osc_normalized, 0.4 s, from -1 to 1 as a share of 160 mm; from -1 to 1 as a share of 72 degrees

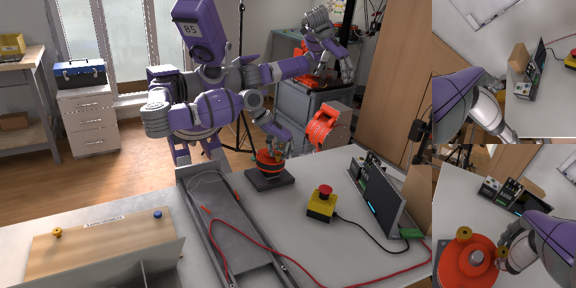R 493 79 135, 0 -1 -100, 62 79 -1, 19, tips 16 30 124, 24 64 125, 6 64 125, -10 40 62. L 379 372 335, 0 0 -100, -94 -34 0, 96, tips 15 12 123, 21 -106 124, 4 -106 125, -13 -107 122. Base. Camera 1212 -469 688, -79 35 -50, 41 91 -1

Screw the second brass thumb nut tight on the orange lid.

[0.005, -0.001, -0.003, 0.004, -0.001, -0.678, 0.92, 0.000, 0.000, 0.000, 0.000, 0.000, 0.000, 0.000, 0.000, 0.000, 0.000, 0.000, -0.014, 0.000, 0.000, 0.000, 0.000, 0.000, 0.000, -1.00, 0.000, 0.000, 0.000, 0.000, 0.000, 0.000, 0.000, 0.000, 0.000, 0.000, 0.000, 0.000, 0.000, 0.000, 0.000]
